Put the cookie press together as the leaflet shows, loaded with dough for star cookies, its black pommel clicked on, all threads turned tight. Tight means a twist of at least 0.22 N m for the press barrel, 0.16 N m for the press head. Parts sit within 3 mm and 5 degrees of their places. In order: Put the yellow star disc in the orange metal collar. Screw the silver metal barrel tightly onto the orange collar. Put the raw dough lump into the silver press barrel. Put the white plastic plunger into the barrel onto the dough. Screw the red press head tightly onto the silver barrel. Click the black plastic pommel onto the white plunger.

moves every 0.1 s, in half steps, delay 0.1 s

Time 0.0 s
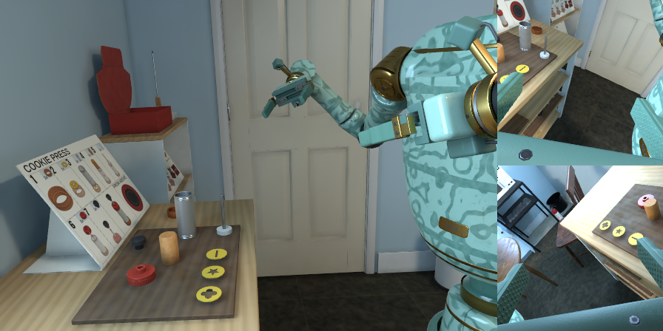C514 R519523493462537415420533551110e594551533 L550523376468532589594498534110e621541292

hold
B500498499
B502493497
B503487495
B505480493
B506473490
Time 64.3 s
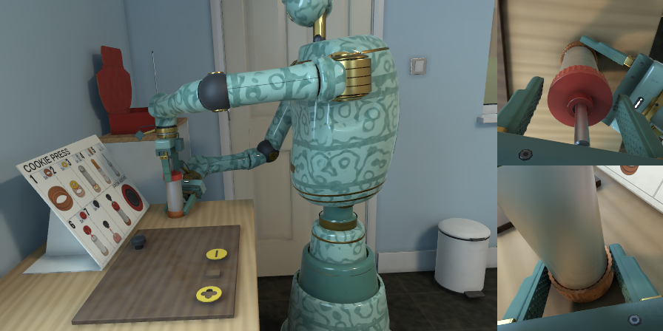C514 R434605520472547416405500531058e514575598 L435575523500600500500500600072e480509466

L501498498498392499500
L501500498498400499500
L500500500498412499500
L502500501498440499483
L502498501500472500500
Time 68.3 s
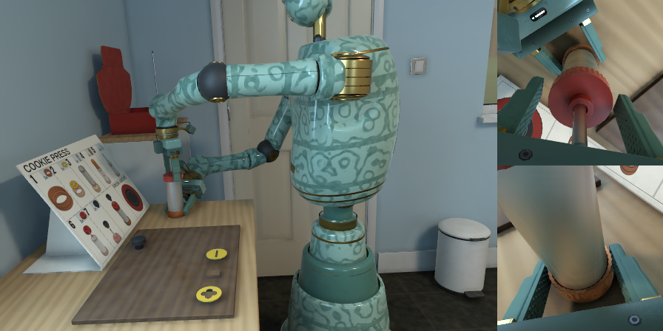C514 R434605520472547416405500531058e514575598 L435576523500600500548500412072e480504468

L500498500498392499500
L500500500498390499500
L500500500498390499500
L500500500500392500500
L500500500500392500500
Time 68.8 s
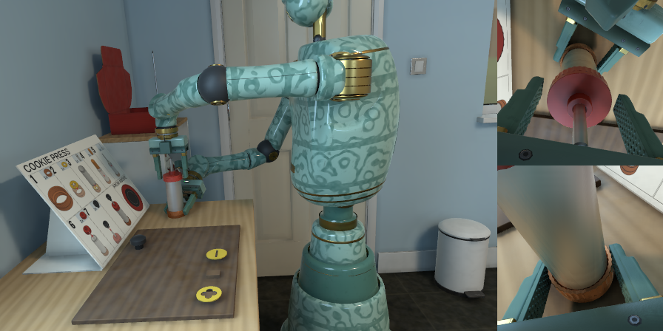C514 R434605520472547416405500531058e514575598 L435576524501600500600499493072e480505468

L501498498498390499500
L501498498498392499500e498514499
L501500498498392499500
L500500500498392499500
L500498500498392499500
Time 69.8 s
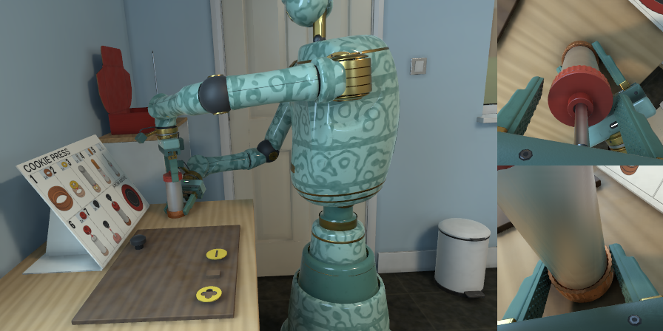C514 R434605520472547416405500531058e514575598 L435576523500600500460500592072e480511467

L500500500499424502483e500516500
L500498500499456502500
hold
L503500500500498500494
hold
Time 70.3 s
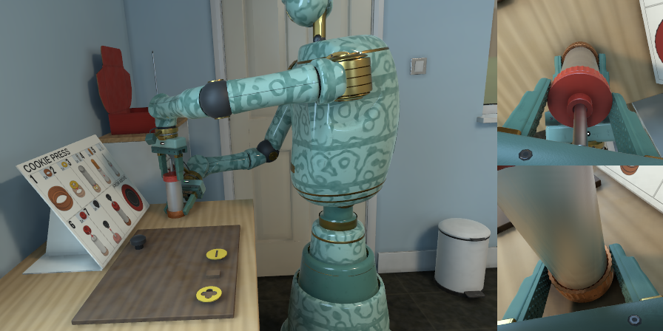C514 R434605520472547416405500531058e514575598 L434576523500600500417500556059e480513466

hold
L503500500500506500500
L502500501500532500500
L502500501500562500500
L502500501500590500500
L502500501502608501500
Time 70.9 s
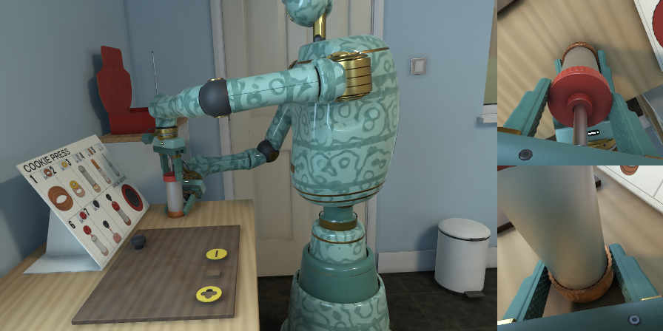C514 R434605520472547416405500531058e514575598 L434576523500600500433500574058e480512466

L502500501503616500500
L502500501502618501500
L502500501502618501500
L502500501504618501500
L502500501503616500500
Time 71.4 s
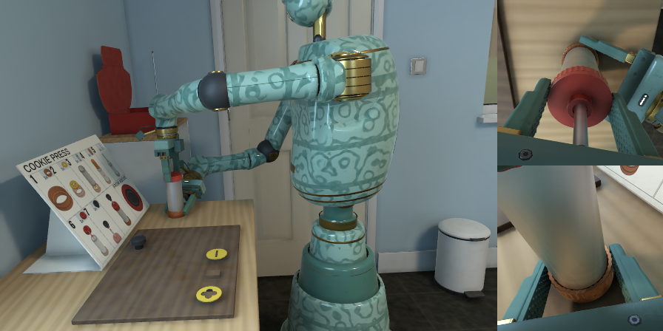C514 R434605520472547416405500531058e514575598 L434576523500600499531501595058e480508467

L502498501503614500500
L502498501503616500500
L503498503503616500500
L503498503503616500500
L502498501503616500500
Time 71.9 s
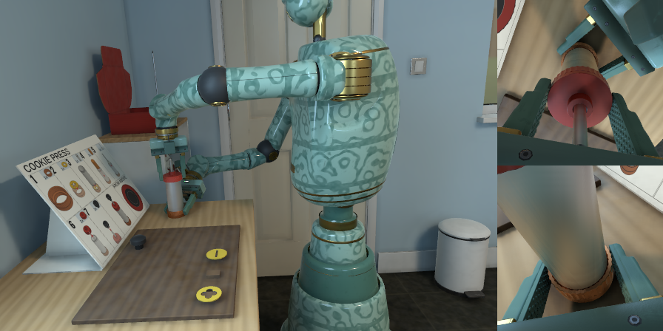C514 R434605520472547416405500531058e514575598 L435576523500600499599501517058e480505468

L503498500503616500500
L503498500502614501500
L502498501502602501500
L502498501502588501500
L500498500502574501500
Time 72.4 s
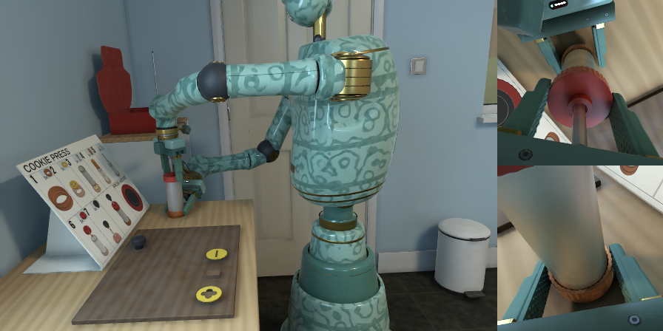C514 R434605520472547416405500532058e514575598 L435576523500600500565500424058e480503469

L500498500502558501500
L500498500502532501500
hold
hold
R503498500500496500518 L500500500499504502514
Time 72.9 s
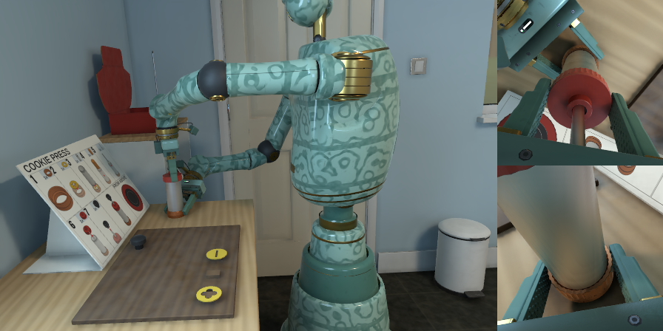C514 R433605520471547417406500533058e514575598 L435576523500600500529500404058e480503469

hold
R501498498
hold
R502498501 L500492500500496500500
R504494511 L500464500501476498500
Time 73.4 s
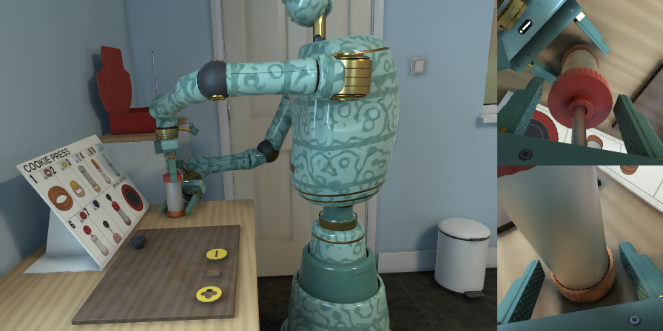C514 R434605520472547416405500532076e514575598 L435576523500600499527500404072e480503469

R508488522 L501436498501452498500
R512480530 L503422484503428497500
R514474534497500500500 L502426466505410494500e504470457
R513460529490502502500 L501458439509402489500e509494428
R509446520485506506500 L500496415516402487486
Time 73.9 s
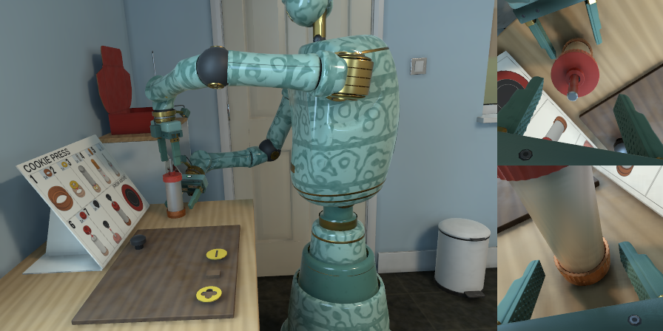C514 R435602525472547416405500531076e516575604 L435563521501600502564501423072e481495463

R507436513481510508500 L498528398523402490500
R508432506478510508500 L497544392525404495500
R507430503475510508500e533514491 L495554388527402499500
R505430504474510510500e532516482 L493558388526402503500
R504434501476510511500 L492562386525402507500
